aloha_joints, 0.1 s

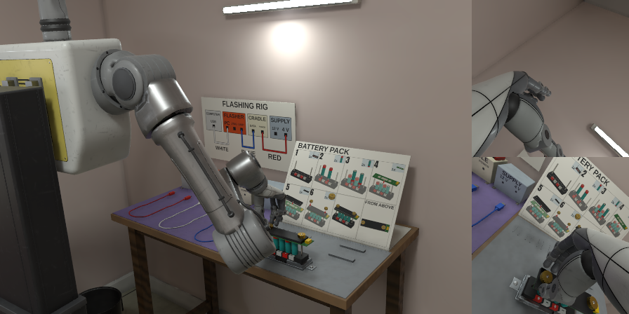R joints -1 37 -34 123 -2 -77 57, 481 -277 104, 0 0 -100, 98 -18 0, 28, tips 15 29 134, 26 73 135, 7 72 135, -11 43 71. L joints -4 46 2 141 -28 -38 146, 514 351 608, 81 -56 17, -47 -80 -36, 104, tips 9 10 133, 25 -112 135, 7 -113 135, -11 -113 131. Torso joints 890. Base. Camera -581 -920 662, 79 56 -27, 56 -82 -6
[-0.071, 0.811, 0.033, 2.461, -0.490, -0.656, 2.540, 1.00, 0.009, 0.010, 0.133, 0.025, -0.112, 0.135, 0.007, -0.113, 0.135, -0.011, -0.113, 0.131, -0.019, 0.639, -0.599, 2.145, -0.028, -1.343, 0.994, 0.27, 0.015, 0.029, 0.134, 0.026, 0.073, 0.135, 0.007, 0.072, 0.135, -0.011, 0.043, 0.071, 0.890, 0.000, 0.000, 0.000]

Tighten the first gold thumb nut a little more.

[-0.071, 0.811, 0.033, 2.461, -0.490, -0.656, 2.540, 1.00, 0.009, 0.010, 0.133, 0.025, -0.112, 0.135, 0.007, -0.113, 0.135, -0.011, -0.113, 0.131, -0.013, 0.649, -0.595, 2.165, -0.014, -1.361, 0.991, 0.27, 0.015, 0.028, 0.134, 0.025, 0.073, 0.135, 0.007, 0.072, 0.135, -0.011, 0.044, 0.070, 0.890, 0.000, 0.000, 0.000]
